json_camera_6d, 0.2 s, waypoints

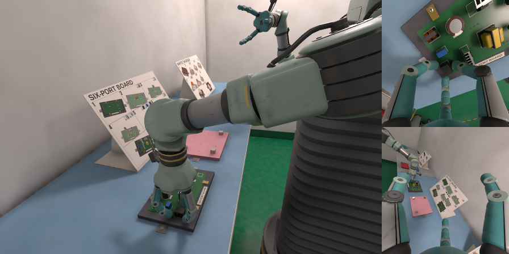R 249 -441 869, -78 37 -51, -61 -24 75, 142, tips 0 -82 147, 71 41 147, -71 41 147. L -28 203 492, 6 91 42, 34 -41 85, 33, tips 0 24 147, 21 -12 146, -22 -12 147. Base. Camera 420, -6 -91 -42
{"right": {"position": [0.249, -0.441, 0.869], "rotation": [-0.152, -0.898, -0.413, -0.612, -0.243, 0.753], "gripper": 0.142, "thumb": [0.000, -0.082, 0.147], "index": [0.071, 0.041, 0.147], "middle": [-0.071, 0.041, 0.147]}, "left": {"position": [-0.028, 0.203, 0.492], "rotation": [-0.939, -0.094, 0.330, 0.338, -0.414, 0.845], "gripper": 0.033, "thumb": [0.000, 0.024, 0.147], "index": [0.021, -0.012, 0.146], "middle": [-0.022, -0.012, 0.147]}, "base": [0.000, 0.000, 0.000]}

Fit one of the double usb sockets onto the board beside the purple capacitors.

{"right": {"position": [0.249, -0.441, 0.869], "rotation": [-0.151, -0.898, -0.413, -0.612, -0.243, 0.753], "gripper": 0.142, "thumb": [0.000, -0.082, 0.147], "index": [0.071, 0.041, 0.147], "middle": [-0.071, 0.041, 0.147]}, "left": {"position": [-0.029, 0.184, 0.483], "rotation": [-0.942, -0.093, 0.324, 0.332, -0.414, 0.848], "gripper": 0.032, "thumb": [0.000, 0.023, 0.147], "index": [0.021, -0.011, 0.146], "middle": [-0.021, -0.012, 0.147]}, "base": [0.000, 0.001, 0.000]}
